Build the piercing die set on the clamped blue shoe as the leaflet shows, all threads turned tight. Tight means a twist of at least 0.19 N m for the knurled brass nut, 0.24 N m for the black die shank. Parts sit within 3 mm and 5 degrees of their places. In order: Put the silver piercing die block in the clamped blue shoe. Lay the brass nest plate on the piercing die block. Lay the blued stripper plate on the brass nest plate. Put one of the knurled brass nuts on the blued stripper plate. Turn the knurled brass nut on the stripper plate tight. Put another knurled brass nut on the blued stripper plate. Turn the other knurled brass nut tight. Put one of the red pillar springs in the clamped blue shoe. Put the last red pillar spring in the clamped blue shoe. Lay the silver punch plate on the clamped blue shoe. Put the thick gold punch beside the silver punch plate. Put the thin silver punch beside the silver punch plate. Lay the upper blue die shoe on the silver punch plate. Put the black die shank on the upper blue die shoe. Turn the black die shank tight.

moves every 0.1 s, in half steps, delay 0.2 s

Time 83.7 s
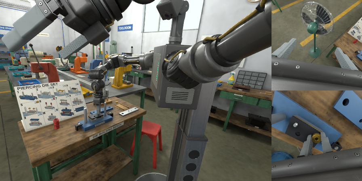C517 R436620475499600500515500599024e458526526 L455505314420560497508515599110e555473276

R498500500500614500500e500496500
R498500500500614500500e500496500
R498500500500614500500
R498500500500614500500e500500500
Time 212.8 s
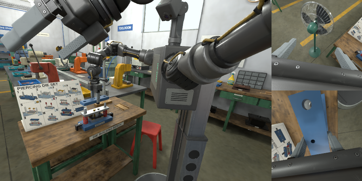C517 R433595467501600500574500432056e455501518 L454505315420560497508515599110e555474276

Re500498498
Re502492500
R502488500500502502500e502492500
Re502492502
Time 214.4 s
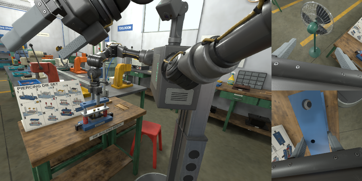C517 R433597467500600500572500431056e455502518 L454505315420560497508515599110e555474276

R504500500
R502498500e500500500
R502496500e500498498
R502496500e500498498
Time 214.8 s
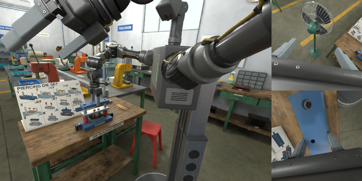C517 R433599467501600500572499430056e455504517 L454505315420560497508515599110e555474276

R504496500
R504496498
R502498498
R502500500
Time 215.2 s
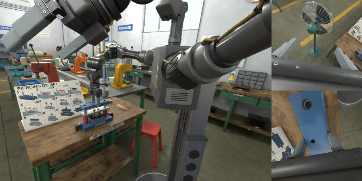C517 R433600467501600500572499430056e455504517 L454505315420560497508515599110e555474276

R502500500
R502500500
R502502498e500502500
R504502498e500502500
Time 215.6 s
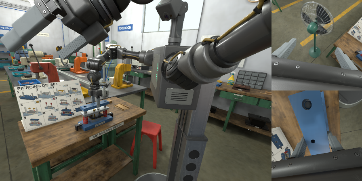C517 R433602467501600500572500431056e454506517 L454505315420560497508515599110e555474276

R504502498e500502500
R504500498e500498502
R502502498e500498502
R502502498e500498502
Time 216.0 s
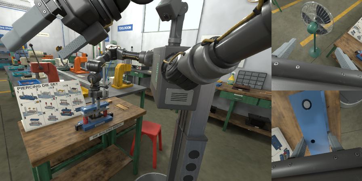C517 R433605467501600500572500431056e454507517 L454505315420560497508515599110e555474276

R504502498
R502500500
R504500500
R502502500
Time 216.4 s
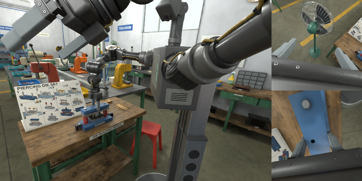C517 R433607467501600500572500431056e454509516 L454505315420560497508515599110e555474276

R502500498
R502498498
R504498498
hold
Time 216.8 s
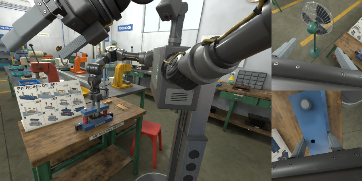C517 R433609467500600501572500431056e454510516 L455505315420560497508515599110e555474276

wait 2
R504502498498500500511
R504498498
hold
R500498502
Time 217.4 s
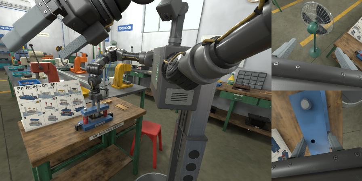C517 R433609467500600500572500431060e454510516 L455505315420560497508515599110e555474276

R500500502
hold
hold
hold
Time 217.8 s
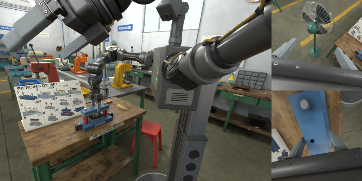C517 R434609467500600500572499431067e454510516 L455505315420560497508515599110e555474276

hold
hold
hold
R498502502
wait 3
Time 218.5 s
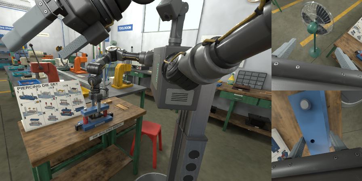C517 R433609467500600500572499431067e454510516 L455505314420560497508515599110e555474276

R500490500
R500478500
R500460500
R500446504500498500483
R496442520500486500500
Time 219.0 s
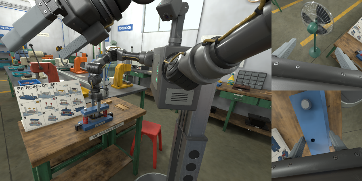C517 R433607467500600500572499431067e454509517 L455505314420560497508515599110e555474276

R492446540500472500500
R488458564500454500500e522456540
R484470580500442500500
R480484588500438500500
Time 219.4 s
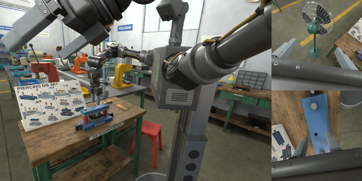C517 R432596472500600500580500440050e457500523 L455505314420560497508515599110e555474276

R480492588500436500500
R482498588500434500500
R482500588500434500500
R482504588500436500500
